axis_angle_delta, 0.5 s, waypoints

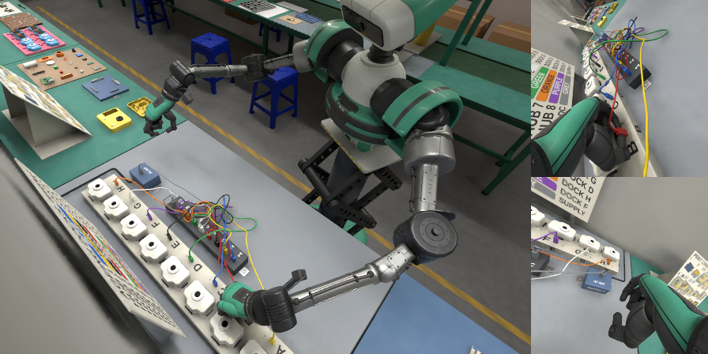R 639 -250 144, -1 0 -100, 100 8 -1, 11, tips 17 28 106, 18 66 107, 7 44 74, -10 40 66, -21 39 60. L 587 360 37, 12 10 -99, -41 91 4, 6, tips 17 -29 106, 18 -56 109, 6 -43 74, -10 -40 66, -22 -39 59. Base. Camera 658 577 796, -31 -59 -74, -91 40 6

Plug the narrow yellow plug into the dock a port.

right position: 0.0 0.0 0.0; gripper: 1.2; thumb: 0.0 0.0 0.0; index: 0.0 0.0 0.0; middle: 0.0 0.0 0.0; ring: 0.0 0.0 0.0; little: 0.0 0.0 0.0
left position: 0.0 0.0 0.0; gripper: 0.0; thumb: 0.2 -2.5 -1.2; index: 0.5 2.1 -1.6; middle: 0.0 0.0 -0.5; ring: 0.0 0.0 -0.5; little: 0.1 0.0 -0.4
base: 0.0 0.0 0.0
